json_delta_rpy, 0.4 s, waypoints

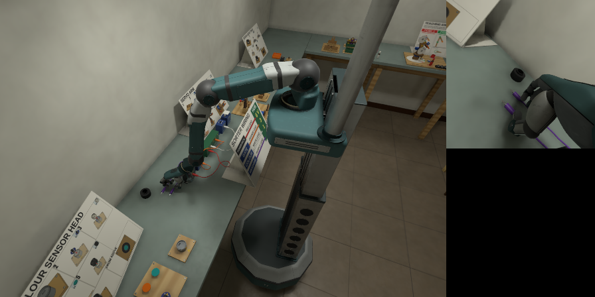R 579 185 23, 8 15 -99, 98 15 10, 14, tips 17 26 106, 17 68 108, 6 44 74. Base. Camera 119 848 1043, 19 -69 -70, -96 -26 0

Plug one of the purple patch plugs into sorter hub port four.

{"arm": {"position": {"x": -1.8, "y": 10.1, "z": -27.6}, "rotation": {"roll": -0.1, "pitch": 0.0, "yaw": 1.3}, "thumb": {"thumb_x": 0.0, "thumb_y": -0.2, "thumb_z": 0.0}, "index": {"index_x": 0.0, "index_y": 0.0, "index_z": -0.1}, "middle": {"middle_x": 0.5, "middle_y": 0.3, "middle_z": 0.1}}}
